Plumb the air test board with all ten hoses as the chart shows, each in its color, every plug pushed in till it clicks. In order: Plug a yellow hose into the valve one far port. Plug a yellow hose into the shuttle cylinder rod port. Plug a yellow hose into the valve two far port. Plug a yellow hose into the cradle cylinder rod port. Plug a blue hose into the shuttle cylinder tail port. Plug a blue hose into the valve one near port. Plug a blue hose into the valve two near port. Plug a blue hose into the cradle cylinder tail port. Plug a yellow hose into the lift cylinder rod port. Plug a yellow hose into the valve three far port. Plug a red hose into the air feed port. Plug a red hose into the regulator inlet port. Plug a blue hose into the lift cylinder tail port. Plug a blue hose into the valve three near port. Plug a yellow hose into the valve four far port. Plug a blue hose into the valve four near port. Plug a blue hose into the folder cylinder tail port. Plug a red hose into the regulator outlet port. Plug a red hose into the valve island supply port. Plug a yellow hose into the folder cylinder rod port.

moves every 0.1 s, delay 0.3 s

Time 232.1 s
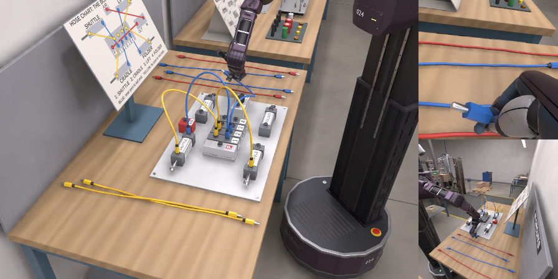C539 R520727628457588522565513575000t507545602i516533601m505540554r492536547l482535543e549634630

Rt506493501i499509502m500499503r500499503l501499505
Rt506481502i497524504m500498505r500500505l500499504
Rt506475502i497527504r500499504l500498506
Rt505475503i496531504
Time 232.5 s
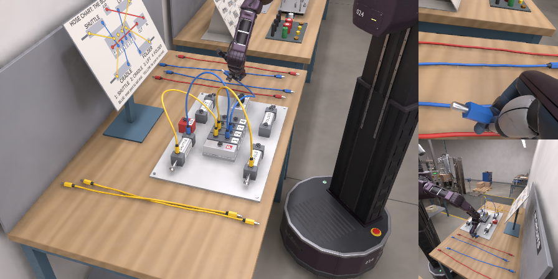C539 R520727628457588522565513575000t508544602i516533601m505539555r492535548l482534544e549634630

Rt505484502i497526501m500499503r500500502
Ri498514499r500500502
hold
Ri499501500
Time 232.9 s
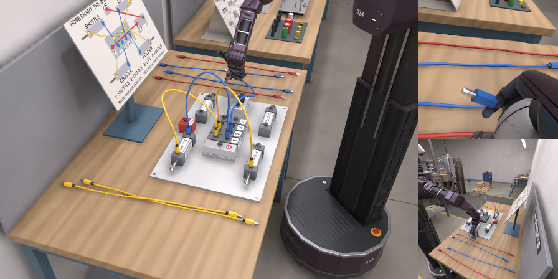C539 R520727628457587522565514575017t512521604i512563605m505538560r492534553l482532550e549634630

R502500499i500497501r500500501
R505501495i501494501
R508502490i501493501
R510503487i501493501r500499501
